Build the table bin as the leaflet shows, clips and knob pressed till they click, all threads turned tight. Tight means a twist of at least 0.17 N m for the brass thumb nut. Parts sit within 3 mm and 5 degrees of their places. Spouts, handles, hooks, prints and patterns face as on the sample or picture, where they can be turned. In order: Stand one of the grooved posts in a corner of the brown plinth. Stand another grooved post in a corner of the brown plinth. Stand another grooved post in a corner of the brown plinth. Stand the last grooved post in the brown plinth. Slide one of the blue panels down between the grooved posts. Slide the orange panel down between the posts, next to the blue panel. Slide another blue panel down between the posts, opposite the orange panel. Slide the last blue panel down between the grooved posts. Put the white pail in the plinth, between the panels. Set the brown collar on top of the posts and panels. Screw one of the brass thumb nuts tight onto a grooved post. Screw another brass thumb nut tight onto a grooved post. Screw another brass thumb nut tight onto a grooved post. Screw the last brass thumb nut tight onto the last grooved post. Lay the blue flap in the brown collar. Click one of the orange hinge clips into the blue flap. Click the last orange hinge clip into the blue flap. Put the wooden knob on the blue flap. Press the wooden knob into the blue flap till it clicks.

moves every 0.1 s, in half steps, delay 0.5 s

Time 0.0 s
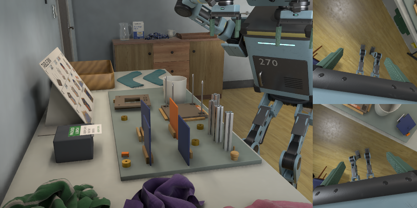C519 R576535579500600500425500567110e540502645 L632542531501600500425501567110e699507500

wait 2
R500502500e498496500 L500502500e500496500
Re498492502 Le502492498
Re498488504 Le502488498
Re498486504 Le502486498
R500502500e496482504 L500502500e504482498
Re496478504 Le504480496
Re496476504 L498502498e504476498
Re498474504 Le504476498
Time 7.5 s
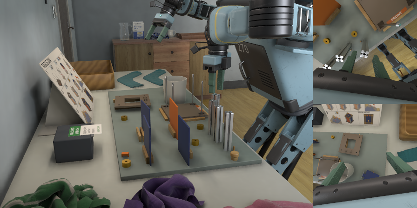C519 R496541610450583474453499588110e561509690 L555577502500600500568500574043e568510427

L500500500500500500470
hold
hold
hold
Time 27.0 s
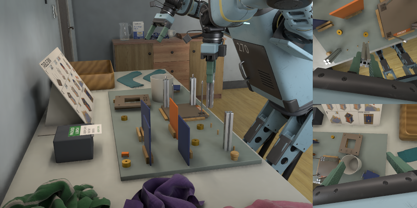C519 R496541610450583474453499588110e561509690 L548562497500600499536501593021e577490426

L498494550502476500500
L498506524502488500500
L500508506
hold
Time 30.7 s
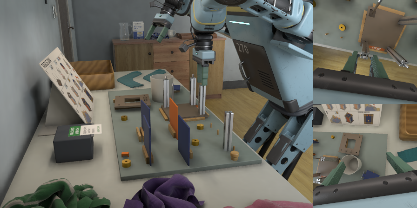C519 R496541610450583474453499588110e561510690 L546572524500600499481501598039e552487455

L514506383500508500500e600536408
L513508385498508500500e604558410
L513510385498506500500e609572421
L514510381498506498500
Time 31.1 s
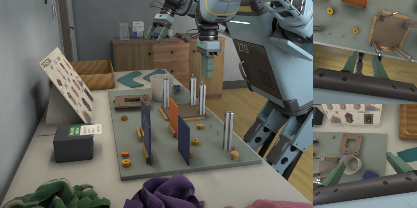C519 R496541610450583474453499588110e561509690 L548564509500600499484501599040e563483441

L513508387498506500500
L512508401498506500500
L509506420498504500500
L504504446498504500500
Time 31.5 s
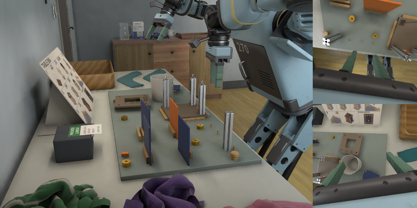C519 R496541610450583474453499588110e561509690 L552566484500600500489500599043e585492420

L500502470
hold
L500500498
L500500500
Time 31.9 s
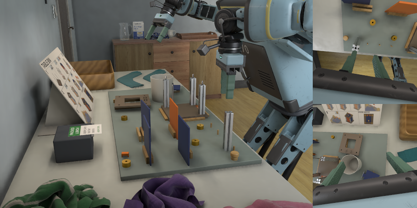C519 R496541610450583474453499588110e561510690 L555567461500600500494500600043e609506409

hold
L500508500
L500520500
L498536502
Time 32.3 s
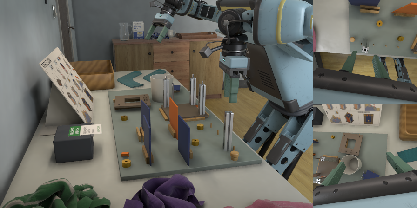C519 R496541610450583474453499588110e561510690 L556568456500600499495501600043e616510408

L498552502
L498558502
L500556500
L500544500
L500526500
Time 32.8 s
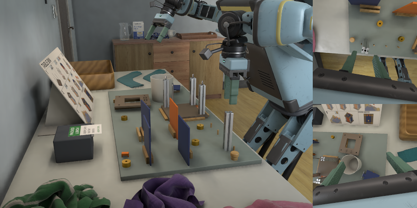C519 R496541610450583474453499588110e561510690 L556570456500600499495501600043e616511408

L500510500
hold
hold
L500500500502500500470
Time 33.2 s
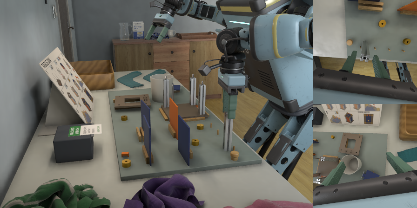C519 R496541610450583474453499588110e561510690 L555581456501600499495501600043e614513408

hold
L500500500500500500500
hold
hold
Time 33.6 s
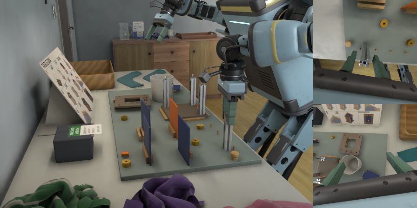C519 R496541610450583474453499588110e561510690 L555585456501600499495501600043e613514408

hold
L500486500500500500490
L498468502
L491444515
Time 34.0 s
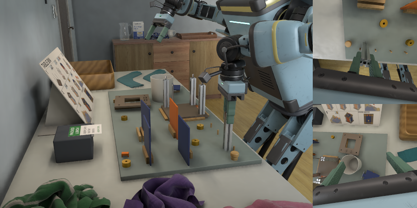C519 R496541610450583474453499588110e561510690 L555585456500600500495500600021e614514408

L481428531500498500500
L467430560500496500500
L453440582500494500500e399440530
L446446594500494500500e388432545
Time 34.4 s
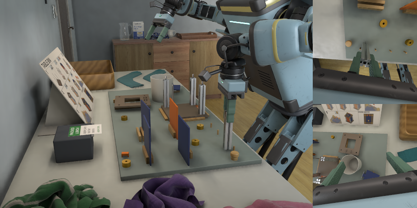C519 R496541610450583474453499588110e561510690 L555583456500600500495500600021e614514408

L444446596500494500500e393438553
L446448596502494500500e403444562
L446446596502494500500e412444569
L446448594500494500500
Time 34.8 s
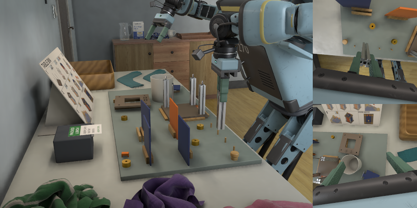C519 R496541610450583474453499588110e561510690 L550569465500600500493500600021e606508410

L446448596500494502500
L446448596502494502500
L448452594502494500500e441466587
L453466584500496500500e449474582
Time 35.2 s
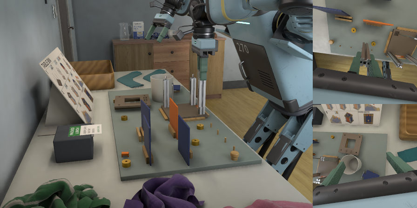C519 R496541610450583474453499588110e561509690 L537557486501600500488500599021e583494421

L460482571500496502500e460486567
L474498544e474496544
L486508521
L496508506
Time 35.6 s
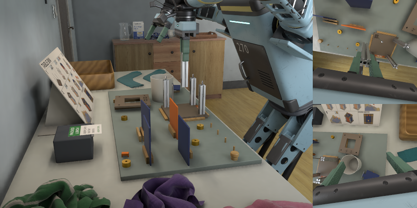C519 R496541610450583474453499588110e561509690 L525546506501600500484500599021e565485438

hold
L500500500
hold
L500502500
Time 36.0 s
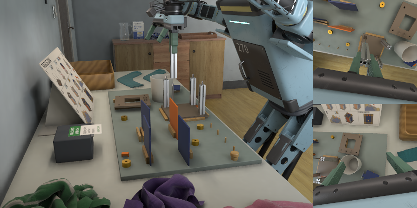C519 R496541610450583474453499588110e561509690 L517543519500600499481501598021e556481452

L500510498
L500518496500498500500
L500520498
L500522500
L500536500
L500552500
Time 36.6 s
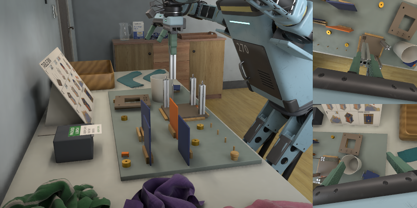C519 R496541610450583474453499588110e561509690 L517544520500600500481500598021e555482453

L500574500e484532503
L500592500500500500500e481536507
L500598500e482540505
L500594500
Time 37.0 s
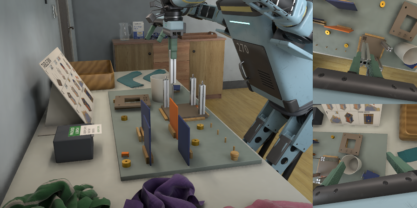C519 R496541610450583474453499588110e561509690 L517549519500600500481500598021e555484453

L500570500
L500550500
L500530500
L500520500
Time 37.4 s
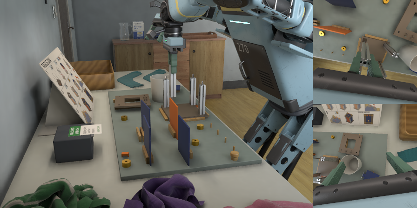C519 R496541610450583474453499588110e561509690 L517564519500600500481501598021e551490453

L500510500
hold
hold
L500500500500500500518
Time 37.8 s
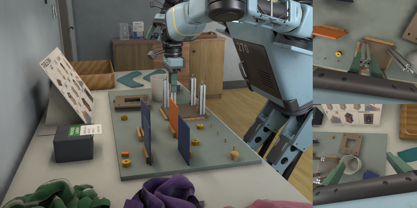C519 R496541610450583474453499588110e561509690 L517580519500600500481500598021e548498454

hold
hold
L500500500
L500492500
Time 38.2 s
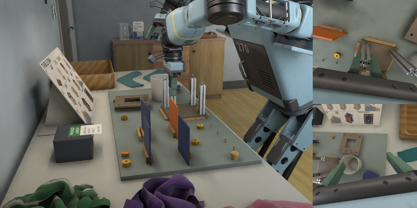C519 R496541610450583474453499588110e561509690 L517583519500600500481500598021e547500454

L500478500
L498450498500502500500
L498422498e516454495
L489418485500518500500
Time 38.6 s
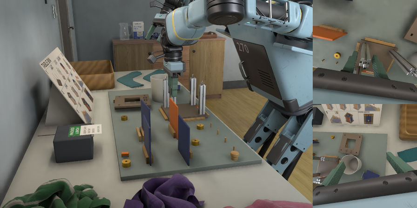C519 R496541610450583474453499588110e561509690 L517583519500600500481500598039e547500454

L473440462500544500500
L459470442500566498489e513528461
Re500504502 L449494432500580498500e506568456
L446508427500586500500e505584458
